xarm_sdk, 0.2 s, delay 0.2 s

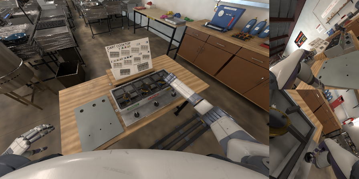R 584 -349 890, -20 -11 -97, 49 -87 0, 2, tips 15 34 125, 16 57 126, 7 44 68, -10 41 60, -22 40 54. L 208 439 1011, 56 -32 -76, -66 38 -65, 96, tips 15 12 123, 21 -106 124, 4 -106 125, -13 -107 121, -28 -104 102. Base. Head 0 52. Camera 125 0 1522, 62 0 -79, 0 -100 0
right.set_servo_cartesian([584.0, -348.9, 889.6, 179.9, 13.0, 29.1])
right.set_gripper_position(14)
right.move_thumb(15.0, 34.0, 124.9)
right.move_index(15.9, 57.1, 126.0)
right.move_middle(6.7, 44.2, 68.3)
right.move_ring(-10.3, 41.4, 60.0)
right.move_little(-21.8, 40.1, 54.2)
left.set_servo_cartesian([208.1, 439.4, 1010.9, -139.8, -0.1, -119.6])
left.set_gripper_position(850)
left.move_thumb(15.0, 12.2, 122.9)
left.move_index(21.1, -105.9, 124.1)
left.move_middle(4.3, -105.9, 125.1)
left.move_ring(-12.7, -106.9, 121.3)
left.move_little(-28.1, -104.3, 102.3)
base.move(0.0, 0.0, 0.0)
head.move(0.1, 51.9)

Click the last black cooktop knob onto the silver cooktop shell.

right.set_servo_cartesian([583.9, -349.1, 880.6, 179.8, 12.9, 29.0])
right.set_gripper_position(0)
right.move_thumb(16.0, 39.9, 123.5)
right.move_index(16.9, 51.0, 124.1)
right.move_middle(6.7, 44.2, 68.4)
right.move_ring(-10.5, 41.7, 59.1)
right.move_little(-21.0, 40.9, 53.7)
left.set_servo_cartesian([208.2, 439.5, 1011.1, -139.8, -0.1, -119.6])
left.move_index(21.1, -106.1, 124.4)
left.move_middle(4.3, -106.1, 125.1)
left.move_ring(-12.9, -106.7, 122.1)
left.move_little(-28.6, -104.7, 101.6)
base.move(0.0, -0.1, 0.0)
